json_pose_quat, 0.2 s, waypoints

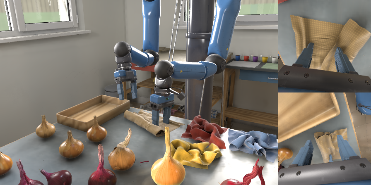R 450 -101 86, 21 27 -94, -95 28 -13, 62. L 478 94 16, 8 -2 -100, 98 -19 9, 55. Base. Camera 1262 589 452, -75 -58 -31, -60 80 -3
{"right": {"position": [0.450, -0.101, 0.086], "rotation": [0.168, -0.599, 0.782, 0.047], "gripper": 0.062}, "left": {"position": [0.478, 0.094, 0.016], "rotation": [0.034, 0.770, 0.636, 0.027], "gripper": 0.055}, "base": [0.000, 0.000, 0.000]}

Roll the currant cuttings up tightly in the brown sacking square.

{"right": {"position": [0.442, -0.075, 0.079], "rotation": [0.133, -0.598, 0.790, -0.009], "gripper": 0.035}, "left": {"position": [0.479, 0.095, 0.012], "rotation": [0.036, 0.770, 0.636, 0.030]}}
